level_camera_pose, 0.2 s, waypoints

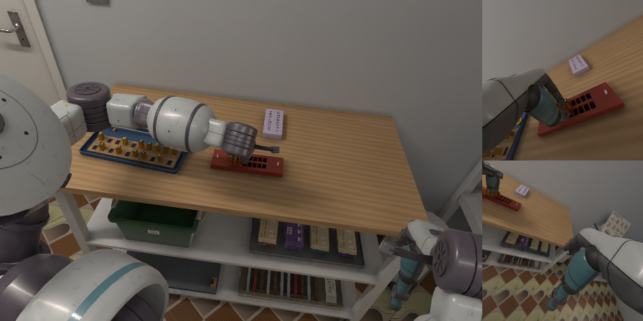R 355 594 328, 0 100 0, 43 0 90, 119, tips 21 -13 152, 30 130 154, 6 130 155. L 61 762 822, 3 98 18, -1 18 -98, 1, tips 21 -44 153, 24 -74 155, 9 -56 78. Base. Camera 831, 4 69 72, 100 -6 0
R589648332500600500543500590119t500500500i500500500m500500500 L515690455503598518499518402001t500500500i500500500m500500500 B500500500

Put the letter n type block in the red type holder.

L515693455503598518499518402000t502484495i503517494m500501501
